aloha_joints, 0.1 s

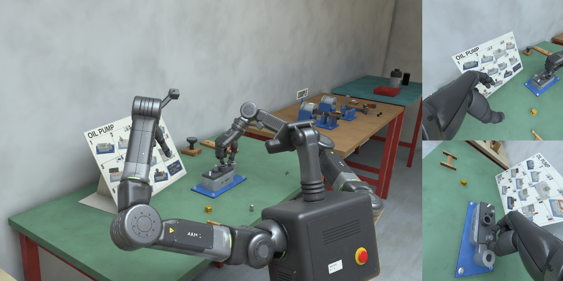R joints 126 19 -82 56 123 -85 -47, 636 -45 81, 0 -1 -100, 2 100 -1, 3, tips 15 34 124, 15 61 126, 6 44 75, -10 40 66, -22 39 59. L joints 3 109 69 97 115 -89 52, 457 331 260, 8 -50 -86, -99 -17 1, 70, tips 15 -4 125, 24 -89 126, 6 -89 126, -10 -40 66, -22 -39 60. Torso joints 79. Base. Camera -636 844 714, 80 -51 -33, -52 -85 5
[0.051, 1.901, 1.209, 1.686, 2.012, -1.548, 0.905, 0.73, 0.015, -0.004, 0.125, 0.024, -0.089, 0.126, 0.006, -0.089, 0.126, -0.010, -0.040, 0.066, -0.022, -0.039, 0.060, 2.202, 0.334, -1.427, 0.974, 2.141, -1.478, -0.819, 0.03, 0.015, 0.034, 0.124, 0.015, 0.061, 0.126, 0.006, 0.044, 0.075, -0.010, 0.040, 0.066, -0.022, 0.039, 0.059, 0.079, 0.000, 0.000, 0.000]

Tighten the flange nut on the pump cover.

[0.051, 1.901, 1.209, 1.686, 2.013, -1.547, 0.905, 0.73, 0.015, -0.004, 0.125, 0.024, -0.089, 0.126, 0.006, -0.089, 0.126, -0.010, -0.041, 0.066, -0.021, -0.039, 0.059, 2.201, 0.349, -1.428, 1.000, 2.134, -1.453, -0.780, 0.01, 0.015, 0.037, 0.124, 0.015, 0.062, 0.126, 0.006, 0.044, 0.075, -0.010, 0.040, 0.066, -0.021, 0.039, 0.058, 0.079, 0.000, 0.000, 0.000]
